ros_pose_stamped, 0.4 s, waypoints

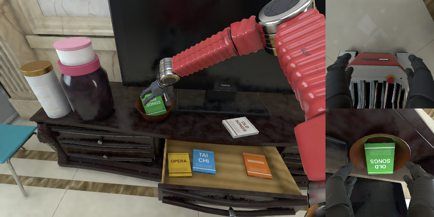R 733 -449 300, 53 -17 -83, 31 95 0, 119, tips 18 -68 147, 18 67 147, -18 67 147, -18 -68 147. L 326 -21 44, -1 0 -100, 0 -100 0, 126, tips 18 74 147, 18 -74 147, -18 -74 147, -18 74 147. Head -40 39. Camera 225 -55 752, 59 -50 -63, -64 -76 0
right_pose: {position: {x: 0.7333, y: -0.4489, z: 0.2999}, orientation: {x: 0.149, y: 0.945, z: -0.045, w: 0.288}}
right_gripper: {position: 0.1192}
right_thumb: {thumb_x: 0.0184, thumb_y: -0.0681, thumb_z: 0.1471}
right_index: {index_x: 0.0184, index_y: 0.0671, index_z: 0.1470}
right_middle: {middle_x: -0.0184, middle_y: 0.0672, middle_z: 0.1469}
right_ring: {ring_x: -0.0184, ring_y: -0.0678, ring_z: 0.1471}
left_pose: {position: {x: 0.3256, y: -0.0206, z: 0.0445}, orientation: {x: -1.000, y: -0.001, z: 0.004, w: 0.000}}
left_gripper: {position: 0.1261}
left_thumb: {thumb_x: 0.0184, thumb_y: 0.0740, thumb_z: 0.1466}
left_index: {index_x: 0.0184, index_y: -0.0741, index_z: 0.1465}
left_middle: {middle_x: -0.0184, middle_y: -0.0741, middle_z: 0.1465}
left_ring: {ring_x: -0.0184, ring_y: 0.0741, ring_z: 0.1465}
head: {pan: -0.701, tilt: 0.682}

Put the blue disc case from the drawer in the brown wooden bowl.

right_pose: {position: {x: 0.6582, y: -0.4450, z: 0.2877}, orientation: {x: 0.210, y: 0.938, z: -0.055, w: 0.271}}
right_gripper: {position: 0.1150}
right_thumb: {thumb_x: 0.0184, thumb_y: -0.0657, thumb_z: 0.1462}
right_index: {index_x: 0.0184, index_y: 0.0651, index_z: 0.1462}
right_middle: {middle_x: -0.0184, middle_y: 0.0652, middle_z: 0.1461}
right_ring: {ring_x: -0.0184, ring_y: -0.0657, ring_z: 0.1463}
left_pose: {position: {x: 0.3255, y: -0.0206, z: 0.0445}, orientation: {x: -1.000, y: 0.000, z: 0.003, w: 0.000}}
